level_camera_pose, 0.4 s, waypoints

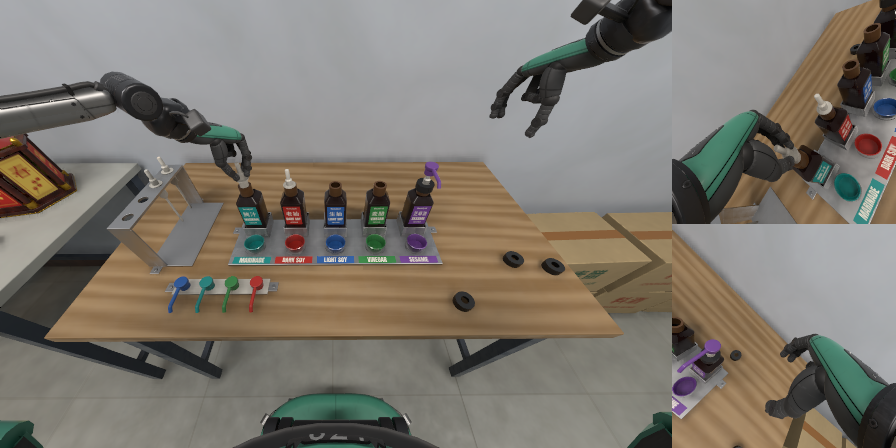R 353 187 451, -1 100 0, -21 0 98, 72, tips 15 3 124, 24 90 126, 6 90 126, -10 40 66, -21 39 59. L -225 305 444, 3 100 2, -49 3 -87, 9, tips 15 -34 124, 24 -57 126, 7 -59 125, -10 -42 58, -21 -41 52. Base. Head 0 41. Camera 516, 0 74 68, 100 0 0
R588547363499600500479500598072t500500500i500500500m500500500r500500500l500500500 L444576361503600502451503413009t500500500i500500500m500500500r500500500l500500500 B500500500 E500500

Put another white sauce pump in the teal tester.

R588547363499600500479500598073l501500500 L444581361503600502451504413000t501494499i500503499m500503499
